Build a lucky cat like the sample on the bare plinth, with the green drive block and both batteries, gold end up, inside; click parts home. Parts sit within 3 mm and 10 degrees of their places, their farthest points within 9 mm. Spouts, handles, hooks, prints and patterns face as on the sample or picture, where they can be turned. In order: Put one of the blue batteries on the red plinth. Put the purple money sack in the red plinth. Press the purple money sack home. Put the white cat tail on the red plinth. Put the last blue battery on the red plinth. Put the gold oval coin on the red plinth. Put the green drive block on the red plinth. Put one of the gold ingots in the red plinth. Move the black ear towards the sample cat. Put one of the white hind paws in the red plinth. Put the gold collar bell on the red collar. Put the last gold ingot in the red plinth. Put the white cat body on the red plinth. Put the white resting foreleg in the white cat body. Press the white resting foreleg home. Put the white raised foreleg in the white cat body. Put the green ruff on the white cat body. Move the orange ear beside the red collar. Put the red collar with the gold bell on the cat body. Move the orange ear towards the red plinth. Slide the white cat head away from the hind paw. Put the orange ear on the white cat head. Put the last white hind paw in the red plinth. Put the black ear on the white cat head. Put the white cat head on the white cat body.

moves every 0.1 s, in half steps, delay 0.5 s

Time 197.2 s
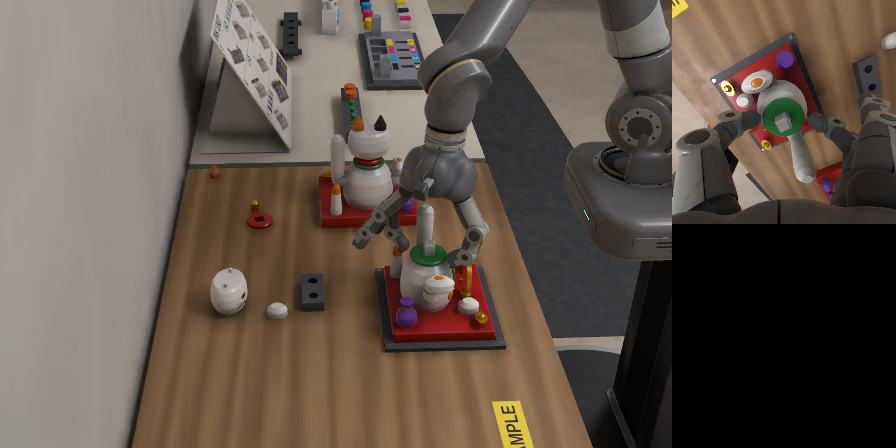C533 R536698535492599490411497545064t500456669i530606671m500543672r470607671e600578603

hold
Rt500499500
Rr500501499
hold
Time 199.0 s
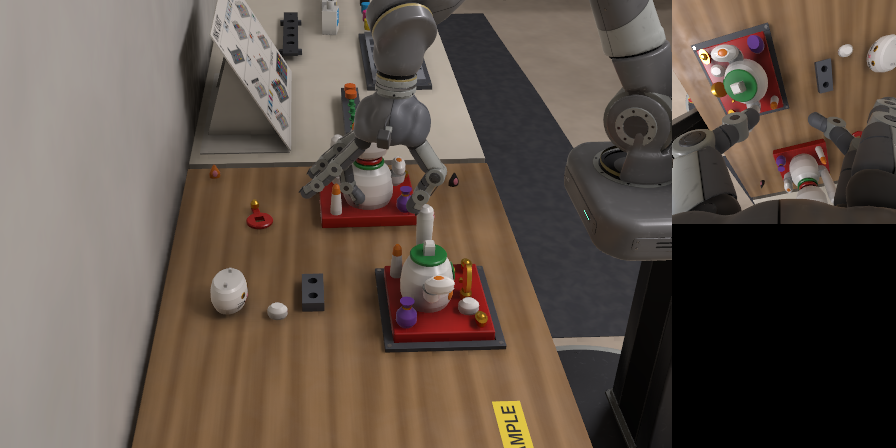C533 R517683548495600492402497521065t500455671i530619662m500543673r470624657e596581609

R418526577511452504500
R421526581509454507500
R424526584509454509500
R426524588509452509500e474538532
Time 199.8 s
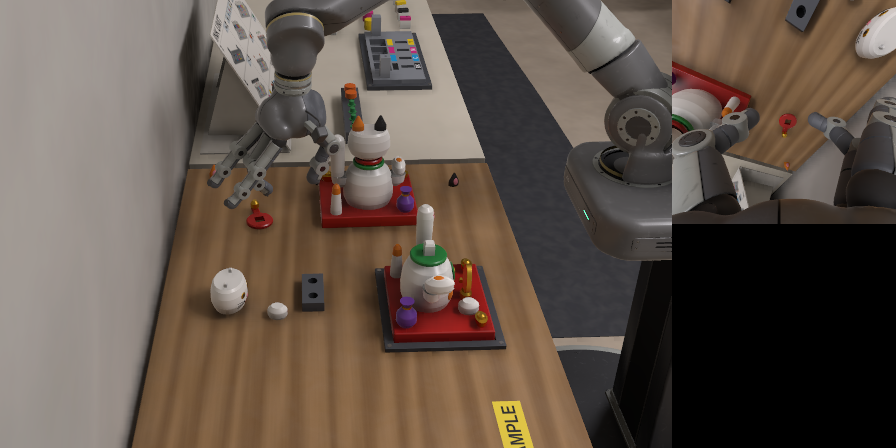C533 R478694582494600504414497449065t500455671i530619662m500543673r470625657e569601621

R437526594506454511500
R442526598504452512500e489550550
R442526598504454512500e490556552
R445528595501464510500
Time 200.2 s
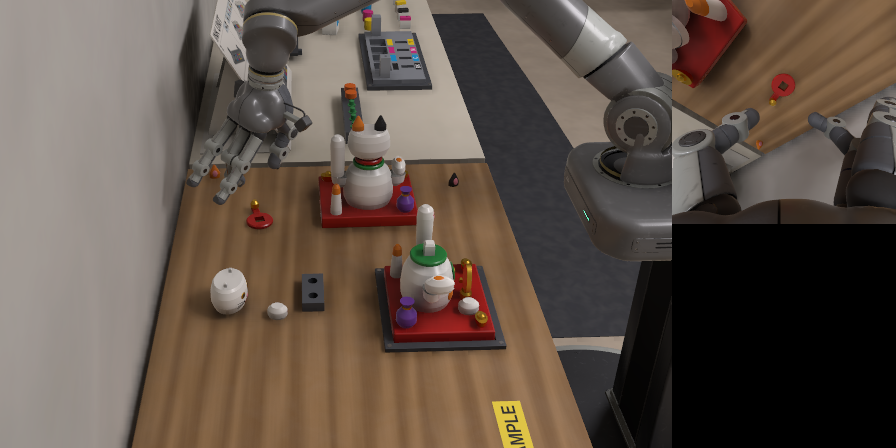C533 R462700602486599506439496421065t500455671i530619662m500543673r470625657e564610629

R450532586501474508500
R461536566501484506500
R476538542
R489528518502498502500
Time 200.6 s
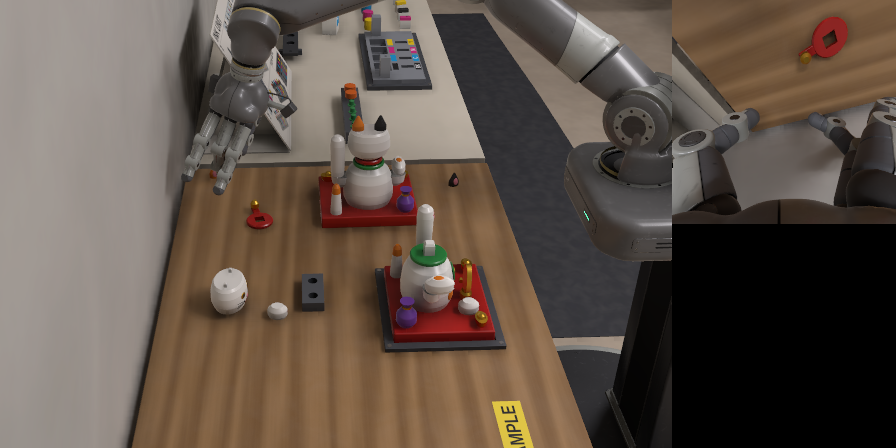C533 R448705624477597503472496404065t500455671i530619662m500543673r470625657e560620638

R495518505
R500508500
hold
R500498500
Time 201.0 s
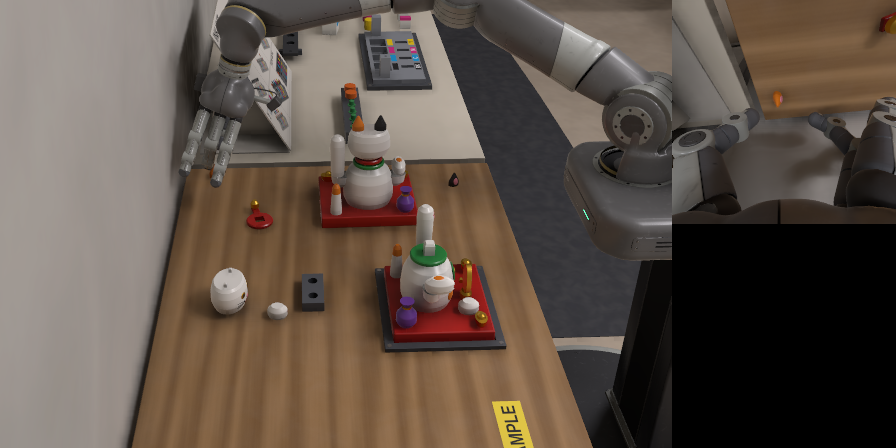C533 R439712640473596499489495401065t500455671i530619662m500543673r470625657e556633644

hold
hold
hold
R502504500t500502497i500505495m500495494
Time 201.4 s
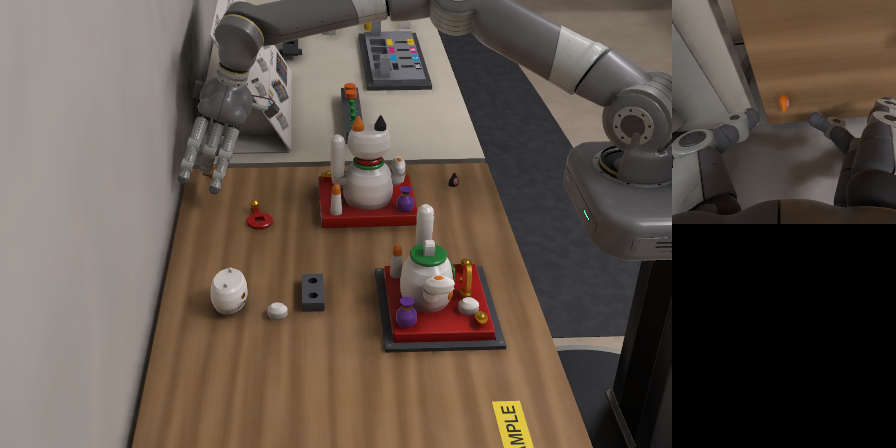C533 R438717642473596499490496401065t500455671i530619662m500543673r470625657e554636644

R500508500500496500500t500509491m500488487
R500510500500494500500t500512488m500488489
R500510500500492500500t500510490m500490493
R502510500500490500500t500506494m500492498
R502510500500490502500
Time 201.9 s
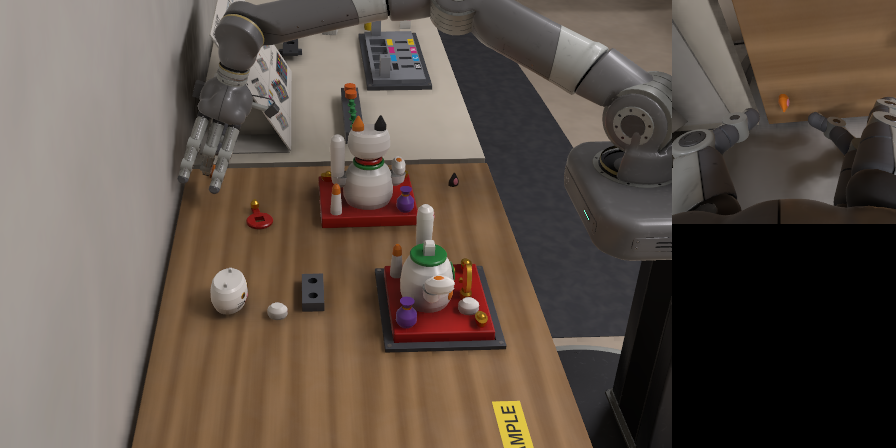C533 R438717642472596499490496401065t500455671i530619662m500543673r470625657e554636644

R500512500500492502500t500502500m500494500
R500512498t500504502m500495500
R500512498t500506501m500497500
R500512500t500504500m500498499r500500501
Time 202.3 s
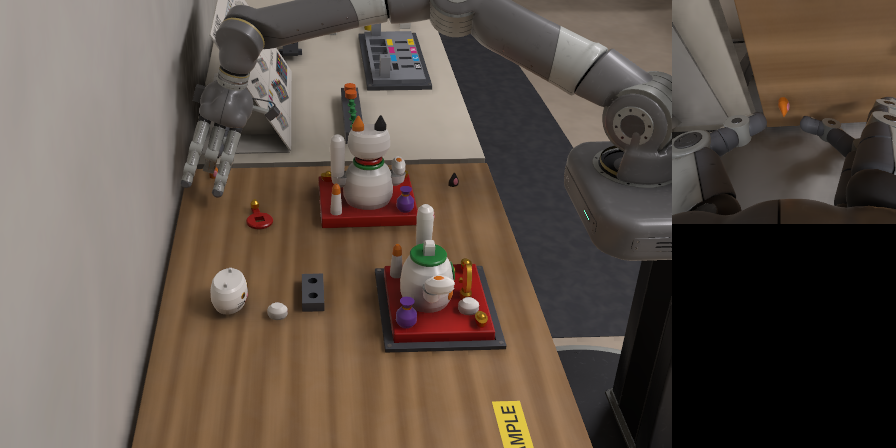C533 R438719642473596498495496400039t500467659i530619662m500530661r470625657e554637645

R500510500t500506498i500503497m500494497r500497503
R500508500t500499500i500506495m500499500r500500501
R500506500t500503499i500504497m500494498r500497503
R500506500t500501501i500506494m500503502r500501499
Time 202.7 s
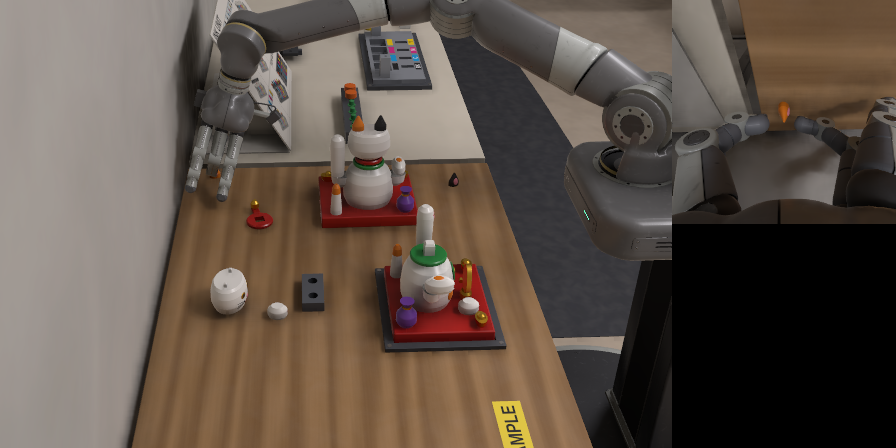C533 R438721642472596497499496400029t500470658i530619662m500523660r470625657e555639646

R500506500r500501499
hold
R500502500t500501500m500502500r500503497
R500502500
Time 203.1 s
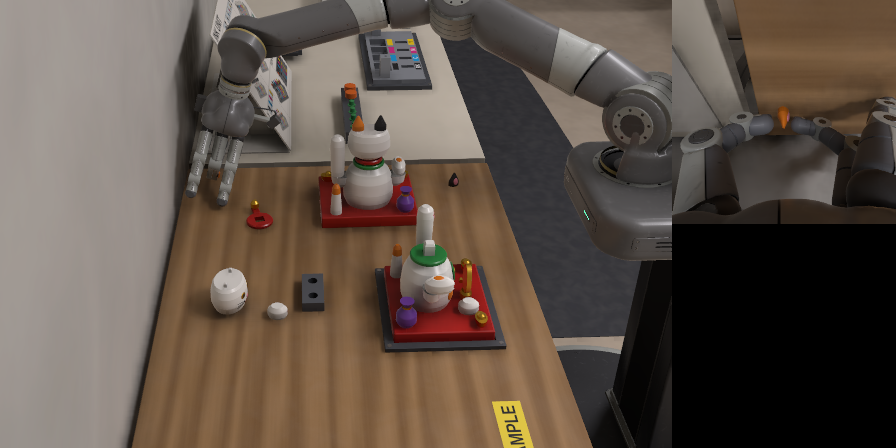C533 R438724642472596497499497400022t500474657i530620661m500519659r470624658e554640646

hold
Rr500504496
hold
hold
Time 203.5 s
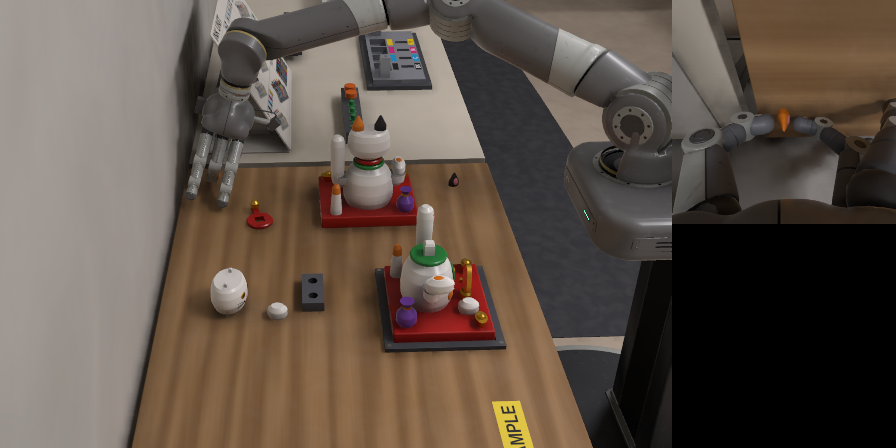C533 R438725642472596497499497400023t500476658i530624657m500521660r470622659e554640646

Rt500505500m500495500r500503497
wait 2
Rt500504500m500495500r500503497
Rm500495500
Rt500503500m500495500
Rt500501500m500499500
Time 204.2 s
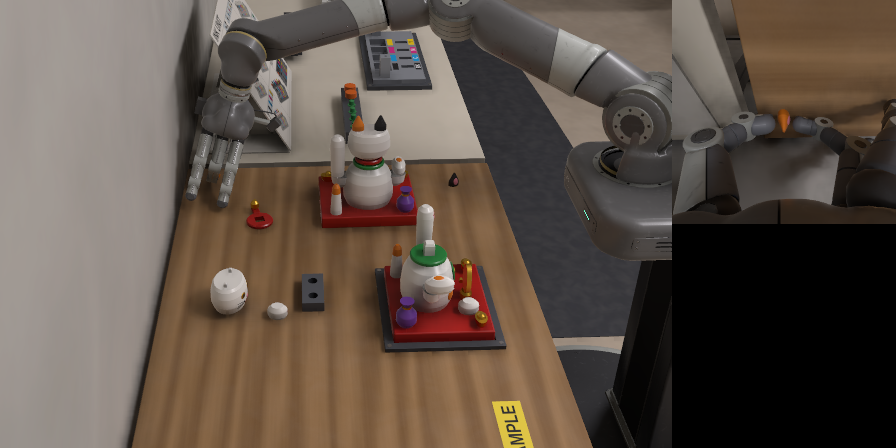C533 R438725642472596497499497400019t500478658i530624657m500520660r470622660e554640646

Rt500502498i500499501m500495497r500503498
Rt500505496i500496504m500490494r500499501
Rt500508494i500493506m500486491r500495504
R502492500t500508495i500492506m500486492r500492506
